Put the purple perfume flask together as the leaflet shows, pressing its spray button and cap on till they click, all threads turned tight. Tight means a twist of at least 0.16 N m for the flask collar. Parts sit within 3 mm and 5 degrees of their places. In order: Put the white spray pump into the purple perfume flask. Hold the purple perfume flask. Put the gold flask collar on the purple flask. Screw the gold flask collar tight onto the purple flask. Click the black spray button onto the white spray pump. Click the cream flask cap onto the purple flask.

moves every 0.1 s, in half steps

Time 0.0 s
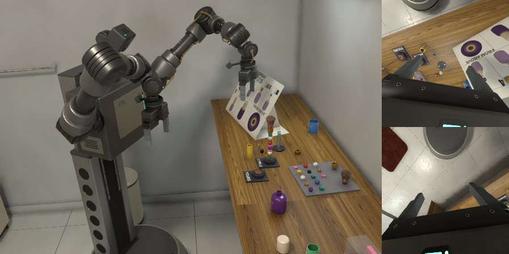C526 R456670563500600500547500588110e432578507 L553668653500600500547500588110e512588700

hold
R500496500 L500496500
R500488500e500488500 L500488500e500488500
R500476500e500474500 L500476500e500474500
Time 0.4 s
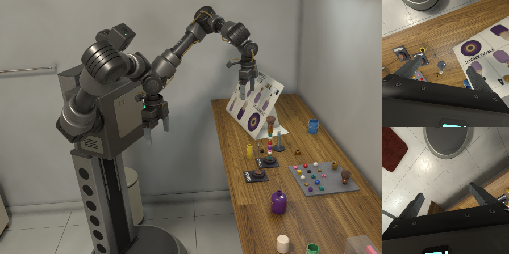C526 R456668563500600500547500588110e431577507 L553666653500600500547500588110e512588700

R498464501e502462499 L497462499e500462500
R498454501e497456499 L498454501e500456500
R500444500e493452498 L500444500e497450499
R500448500e496454499 L500450500e497454499
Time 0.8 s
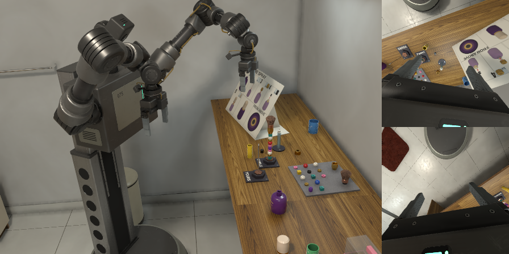C526 R456658563500600500547500588110e431569507 L553656653500600500547500588110e512579700

R500456500e498456501 L500456500e500456500
R500458500e500458500 L500458500e500458500
R500458500e500458500 L500456500e500458500
R500460500e502460499 L500458500e500458500
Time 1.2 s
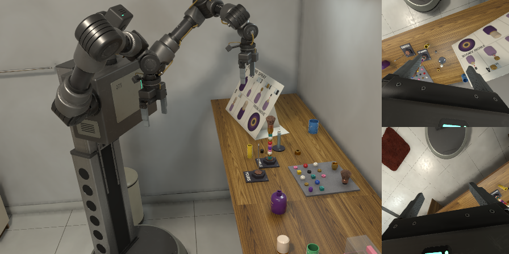C526 R456649563500600500547500588110e431560507 L553647653500600500547500588110e512570700

R499458498e500458500 L500458500e500458500
R499458498e500458500 L500458500e500458500
R500456500e500456500 L499456498e500456500
R500458500e502456499 L500458500e500456500
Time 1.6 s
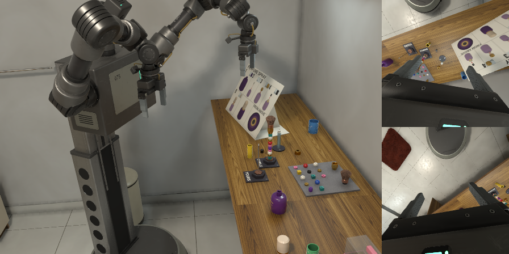C526 R456640563500600500547500588110e431551507 L553638653500600500547500588110e512561699

R500456500e500456500 L498456501e500456500
R500456500e500458500 L498458501e500458500
R498458501e500458500 L500460500e500460500
R498460501e500458500 L500460500e500458500
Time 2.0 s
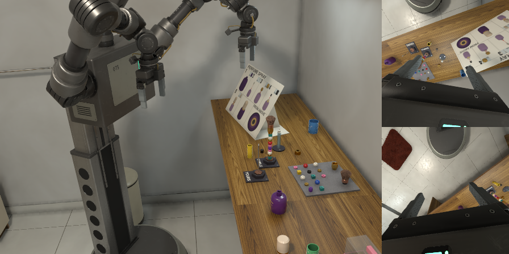C526 R456631563500600500547500588110e431542507 L553629653500600500547500588110e512552700

R500462500e503460501 L500460500e503460501
R500468500e508462499 L499466498e505464503
R500480500e508472499 L500478500e505474503
R500492500 L500492500
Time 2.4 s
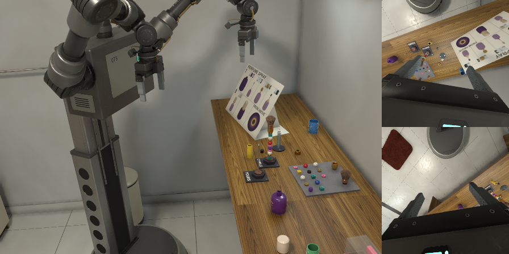C526 R456625563500600500547500588110e432534507 L553623653500600500547500588110e512544700

hold
hold
hold
hold
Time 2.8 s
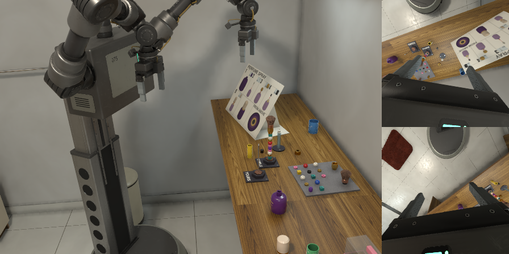C526 R456625563500600500547500588110e432534508 L553624653500600500547500588110e512544700

hold
L499498503
L499496504
L499494511
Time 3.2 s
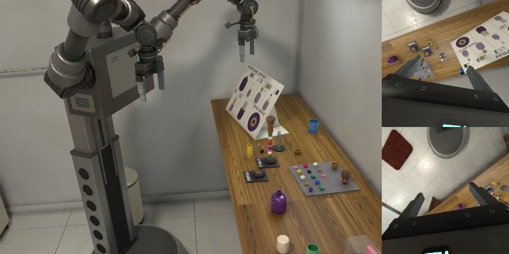C526 R456625563500600500547500588110e432534508 L553623654500600500547500588110e512544700

L497490518497500499500
L497488522e484494522
L495486529497502499500e480492523
L494484533496502501500e479492526
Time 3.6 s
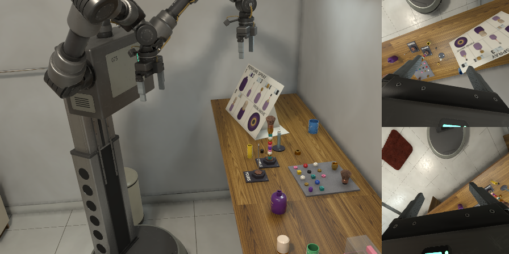C526 R456625563500600500547500588110e432534508 L552621659501600498548501588110e509543704

L493484536496502499500e475496533
L491482538496502499500e472498536
L487482544494504500500e469500541
L483484547492504501500e466500546
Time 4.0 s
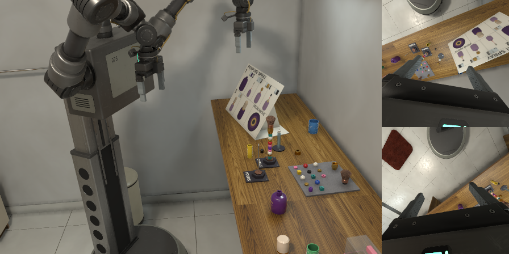C526 R456625563500600500547500588110e432534508 L551618666501600494549505587110e504543712

L480486548492504501500e463504549
L478488549490506501500e461510550
L475490548488508502500e460514553
L473494546487508500500e461518554
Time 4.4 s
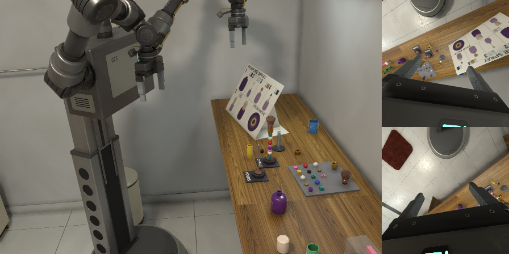C526 R456625563500600500547500588110e432534508 L545615677500599485554513583110e496545723

L472498543485510500500e459524555
L468502537484512501500e461530554
L465506534482514502500e463536554
L465510528480516502500e464542553
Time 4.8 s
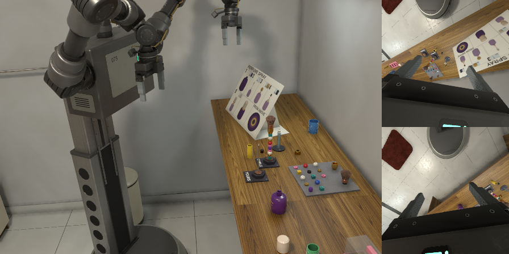C526 R456625563500600500547500588110e432534507 L540616685498597475560522577110e487551735

L464514520477520501500e468548550
L464516511475522500500e471552547
L461518504475524500500
L463520495474526498500
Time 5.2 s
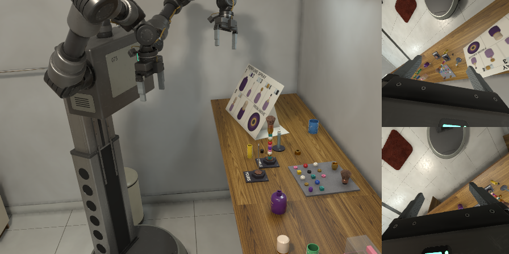C526 R456625563500600500547500588110e432534507 L531619687492590456572535559110e481562746

L464522486472530498500
L466520477472534496500
L466518471471536495500e504566520
L467514462470538493500e511570515
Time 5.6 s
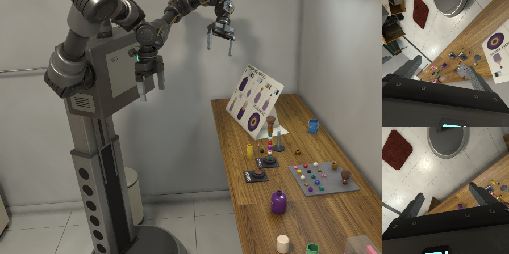C526 R456625563500600500547500588110e432534508 L524624682482579442585542531110e480577752

L467512456470540491500e521568506
L468508451469544489500e526564502
L470502451471546488500e536558495
L469498447472546486500e542554487
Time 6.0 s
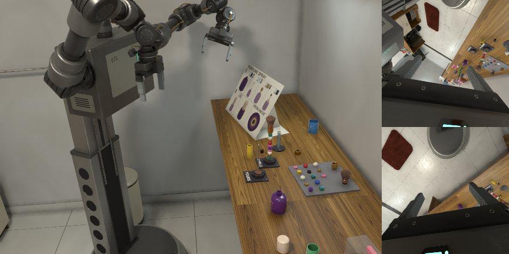C526 R456625563500600500547500588110e432534508 L517625673468568433592538494110e485590752

L466494446472548486500e545546484
L469490447474548483500e547534477
L469490449476548483500e552528471
L472488450476550478500e552520467
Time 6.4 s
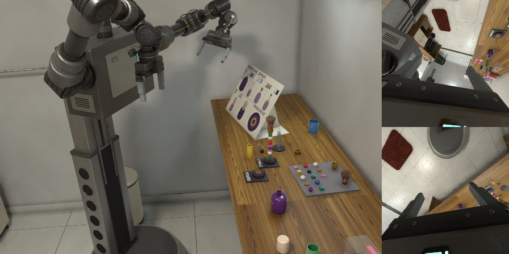C526 R456625563500600500547500588110e432534508 L511623661453560436587521456110e495598748

L476490451480550475500e555508462
L482494451481548473500e554496460
L487498452484550469500e558482452
L493500452485548465500e555476447
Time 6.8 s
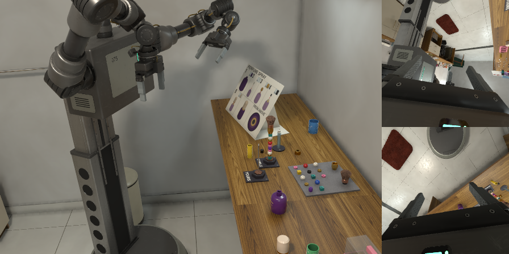C526 R456625563500600500547500588110e432534508 L507622652444563446568497426110e507598739

L498504454488546462500e549466451
L503508457490546461500e547460449
L507506462492546461500e540448447
L509506468494544460500e530442450
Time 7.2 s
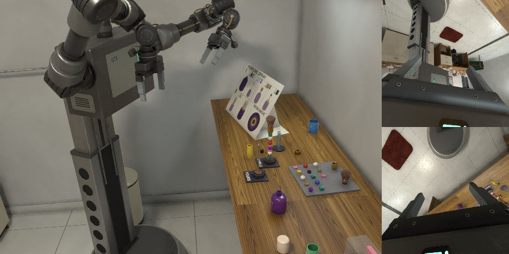C526 R456625563500600500547500588110e432534508 L508624643448575460535476410110e517590728

L512504473498542461500e523436455
L514502479501540462500e517434455
L516500484501538464500e509434457
L518498492504536465500e501430462
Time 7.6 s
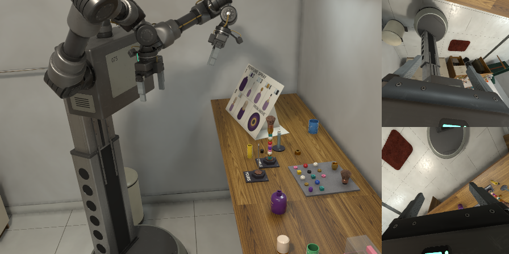C526 R456625563500600500547500588110e432534508 L511624639460588473501471404110e520576718

L520496498506534467500e494428466
L521492502507530468500e490434469
L522490503507528470500e485438473
L521490508509526474500e482442476
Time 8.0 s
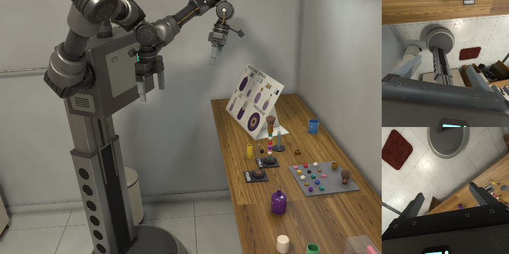C526 R456625563500600500547500588110e432534508 L516623639476596485474479406110e519562712

L522488510509524476500e479444479
L520486510508520479500e478450482
L520486510509518481500e478454484
L519488513509516482500e479460486
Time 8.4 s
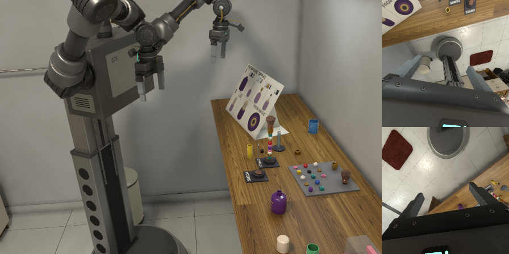C526 R456625563500600500547500588110e432534508 L520620642489599494458490410110e514551708

L516488512508514485500e480464490
L514488510507512487500e481472493
L511488509505508490500e483476493
L509492510505506490500e486482496
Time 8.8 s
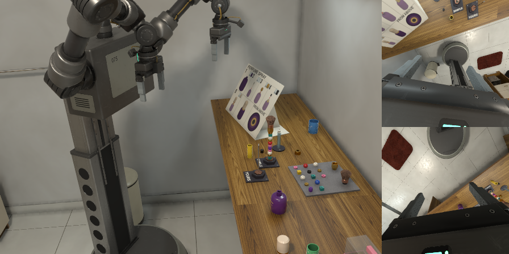C526 R456625563500600500547500588110e432534508 L523618644497600498451497413110e510545706

L506494506504504492500e491486497
L503496503
L501498502500502500500
hold
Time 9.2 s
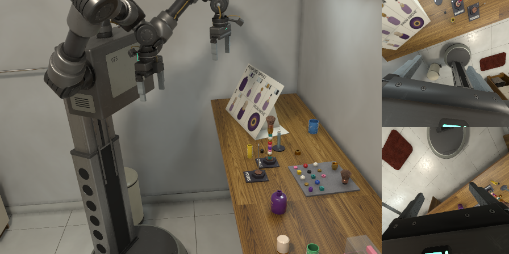C526 R456625563500600500547500588110e432534508 L524617645500600500449500414110e509543705

hold
hold
B502500500
B510500499
B522500498
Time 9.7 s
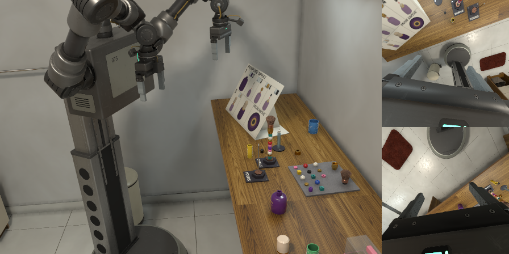C526 R456625563500600500547500588110e433534507 L524617644500600499449500414110e510543705

B535500498
B546500497
B554500496
B561500495
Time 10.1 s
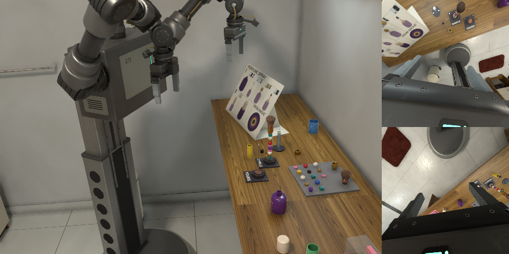C526 R469625555500600500548500588110e448534498 L538617636500600499448500414110e527543695

B564500495
B564500495
B561500495
B558500495
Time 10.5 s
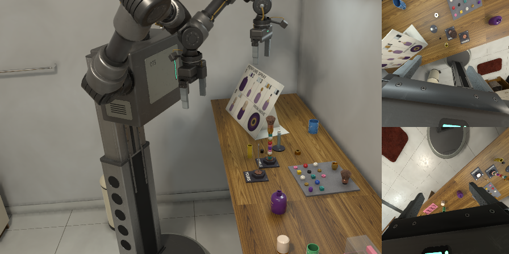C526 R493625541500600500549500587110e470534484 L563617621500600500447500415110e552543680

B549500496
B539500497
B527500498
B514500499
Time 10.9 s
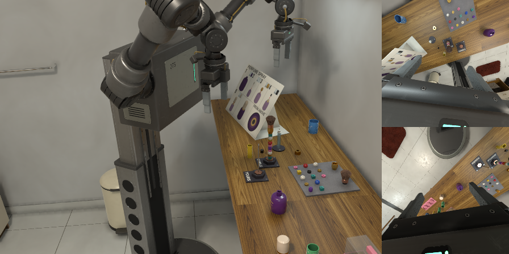C526 R510626530500600500550500587110e485534475 L581618610499600500446500416110e568543671

hold
hold
hold
hold
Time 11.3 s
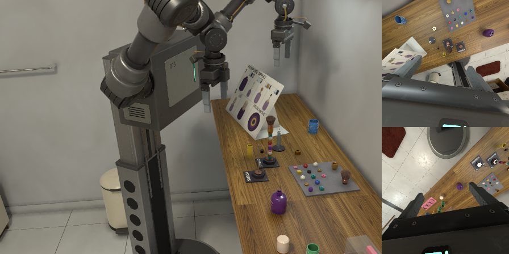C526 R510625530500600500550500587110e485534475 L581617609500600500446500416110e569543670

hold
hold
hold
R496498501
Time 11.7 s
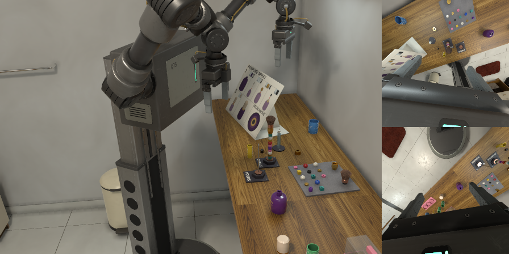C526 R511625530500600500550500587110e485534475 L582617609500600500446500416110e569543670

hold
hold
R505512496504506505475 L503522508500500500460
R511526494505514509500 L504548518500500500460
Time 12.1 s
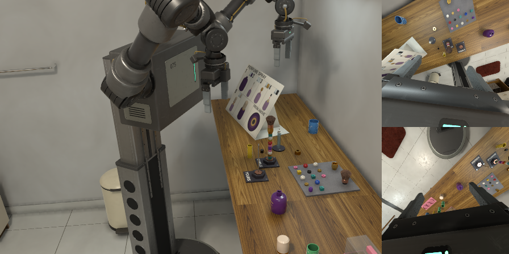C526 R511625530500600500550500587110e486535474 L581617609500600500446500416110e569544671

R516542492509520514500 L507576527500500500460
R521550493512526517500 L508594535500500500460
R522556490515528518500 L508606542500500500460e526564531
R522556490517530517500 L508608540500500500460e523564530
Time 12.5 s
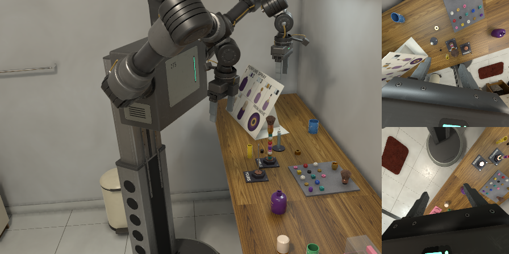C526 R515636528488599510565500576085e493546468 L583637617500600500446500416060e574556677

R521556488517530517500 L506606540500500500470e521566529
R522556490519530517500 L506606540
R524558490518530515500 L506606540
R525558491520530514500 L506608540
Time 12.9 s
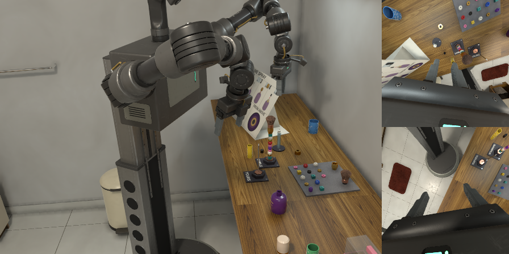C526 R520648526480594526580500560085e497561459 L584660625499600500446500416030e579571682

R525554493522530514500 L508606540e509582526
R525554491521530512500 L508606542e503590533
R525554491522530509500 L507602538e499586528
R526556491522530509500 L506594536e494580525
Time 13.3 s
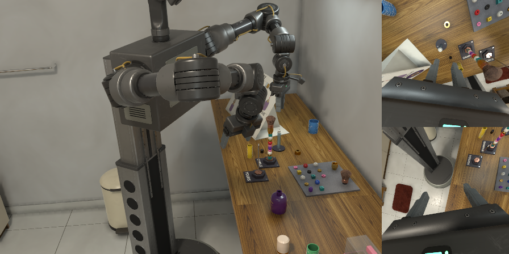C526 R525659524480587545591500541085e496577450 L586682633499600500446499416030e580589688

R528556490524532508500 L504574528
R528554490524532507500 L503550520
R528554490523530505500 L501524508
R528554490525530504500e472572474
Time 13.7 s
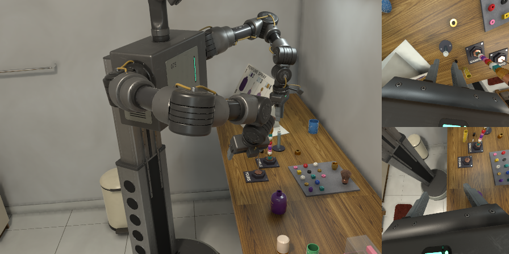C526 R531671522487577563598500520085e491594443 L587694638499600500446500416030e579597691

R528554490526530501500
R530552489523530500500
R533554491523532500500
R534554488525532498500
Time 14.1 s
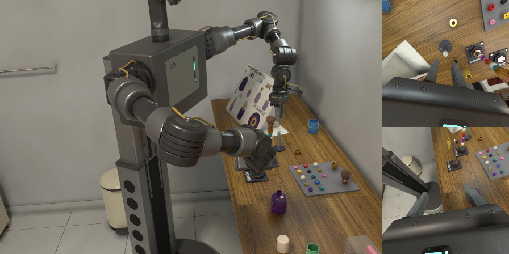C526 R538682520501564577600500498085e485610439 L587694638500600500446500416030e579597691

R532554489527530497500
R531552487526530495500 L500500500
R534552488523532494500
R534552488523532494500
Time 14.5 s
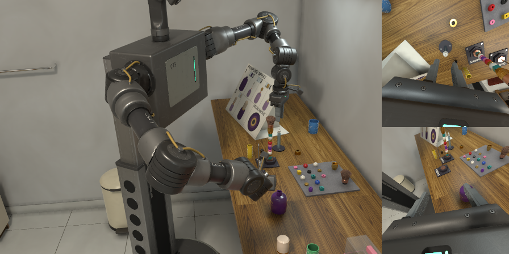C526 R545694517521549585597500476085e477626438 L587694638500600500446500416030e579597691

R533552486525530491500
R533552484524530489500
R531548485522530490500
R530544488520528491500
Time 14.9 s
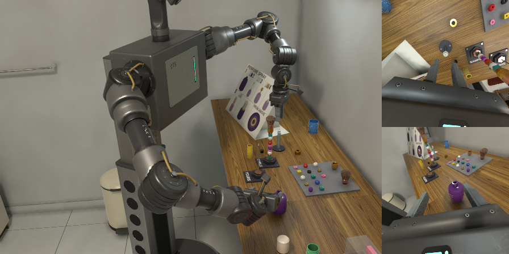C526 R551703515539535585591500459085e470643441 L587694638500600500446500416030e579597691

R524534489516522490500
R517524494510516492500
R509512497
hold
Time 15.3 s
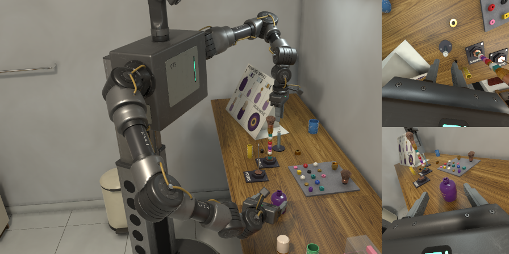C526 R555710513552524582584500446085e467651445 L587694638500600500446500416030e579597691

hold
hold
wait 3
R510514516500500500495 L502522499e503522497
R521530529 L503544497e508536493
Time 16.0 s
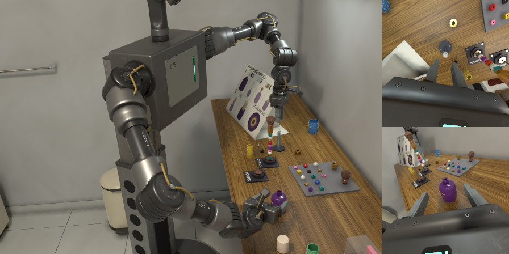C526 R556711513553524582584500446085e468652446 L587695638500600500446500416030e579598691

R529540541 L504556499
R532540544 L504552499
R528538543 L502546499
R522532539 L498538501
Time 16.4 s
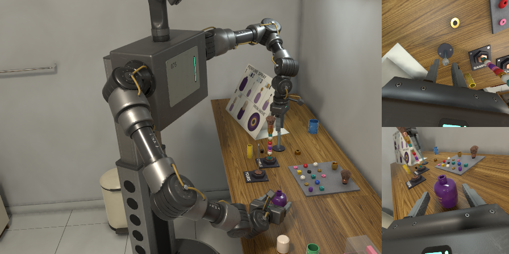C526 R562720523552524582584500446080e475659455 L588707637499600500446500416030e581604688

R519524531 L498522501
R516518526
R510512516
hold
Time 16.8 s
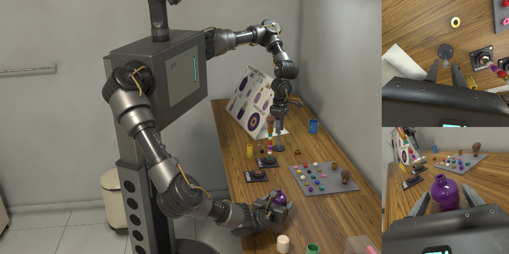C526 R565723528552524582584500446080e479662460 L588709638500600500446500416030e581606688

hold
hold
hold
R500498500500500500464 L500500500500500500478
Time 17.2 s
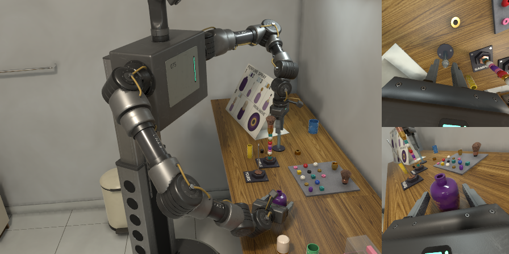C526 R565723528552524582584500446080e479662460 L588709637500600500446500416030e581606688

hold
R500500500
hold
hold
hold
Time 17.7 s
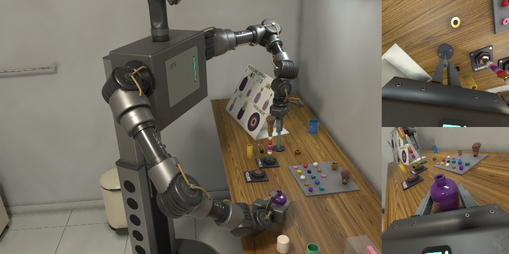C526 R565723528552524582584500446058e479662460 L588709637500600500446500416011e581606688

L500496500
L500478500
L499456498
L499438498
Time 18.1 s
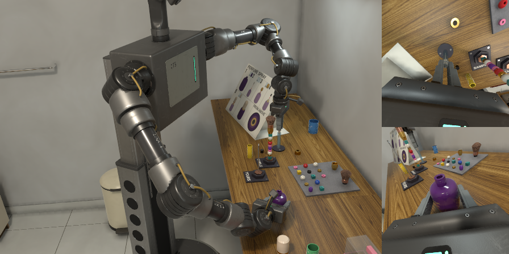C526 R565723528552524582584500446058e479662460 L588706637500600500446500416011e581604689

L500428500
L500424500
L501426496
L501432485e503466490
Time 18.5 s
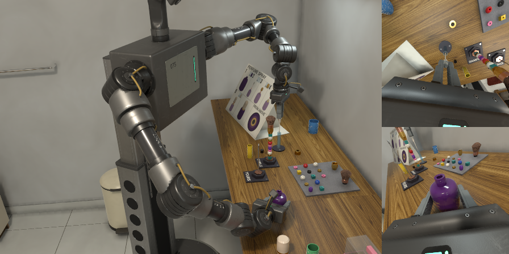C526 R565723528552524582584500446058e479662460 L587691637500600499446500416011e578598693

L501440468
L502456438
L504474414
L505488399
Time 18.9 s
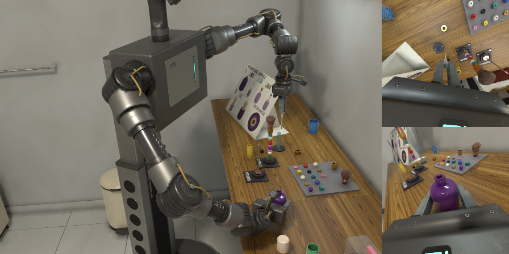C526 R565723528553524582584500446058e479662460 L588680626500600500446500416011e584592682

L505498392
L504502391e544482385
L503504389
L499502390
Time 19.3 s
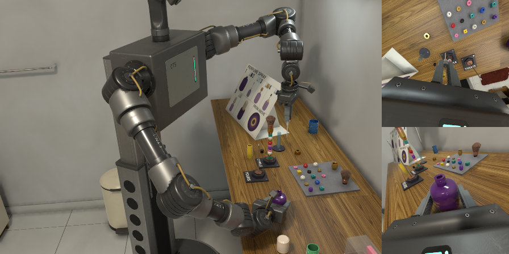C526 R565723528553524582584500446058e479662460 L589680606500600500446500416011e594588659

L493502390
L488502392499500498500
L483504391e505486382
L477502392e496480381
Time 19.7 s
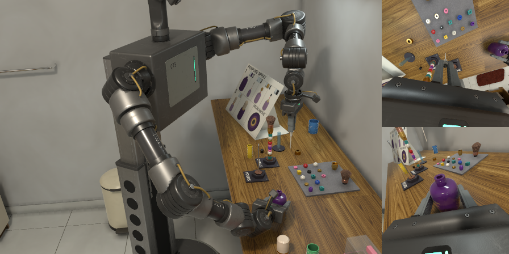C526 R565723528553524582584500446058e479662460 L586681580500600500446500416011e597587634

L474502395e491486389
L466502397e484496395
L462502397
L458502398
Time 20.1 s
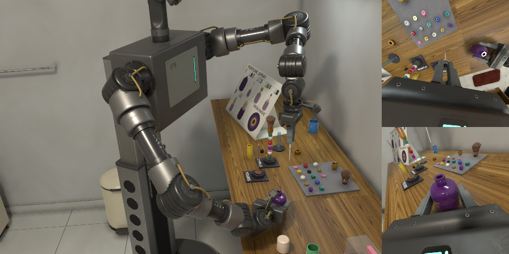C526 R565723528553524582584500446058e479663460 L580681558500600500446500416011e594586611

L455502401
L451504403
L452506405
L453512408
